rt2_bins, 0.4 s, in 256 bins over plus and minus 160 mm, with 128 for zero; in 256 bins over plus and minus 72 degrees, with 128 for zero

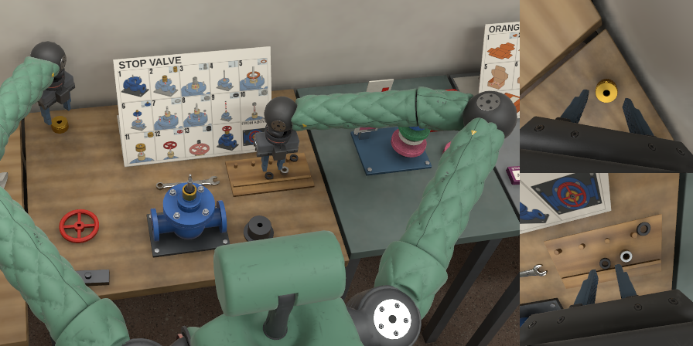R 696 -241 840, 0 1 -100, -7 -100 -1, 32. L 1004 290 842, 1 0 -100, 59 -80 0, 62. Base. Camera -459 309 2437, 56 -25 -79, -29 -95 10

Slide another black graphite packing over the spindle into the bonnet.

0 128 130 128 128 128 128 181 128 128 128 128 128 128 112 128 128 128
